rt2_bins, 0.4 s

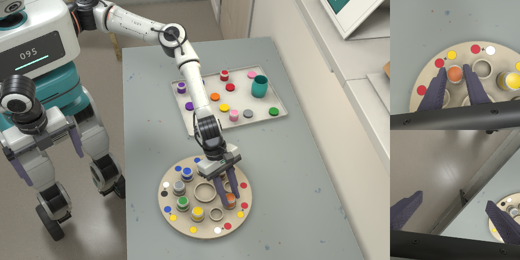R 466 -100 313, 0 0 -100, 0 100 0, 128. L 718 300 60, 47 0 -88, -1 -100 0, 34. Camera 1108 -157 1123, -49 39 -78, 62 79 1

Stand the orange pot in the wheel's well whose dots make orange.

0 128 128 128 128 128 128 0 128 128 123 128 128 130 156
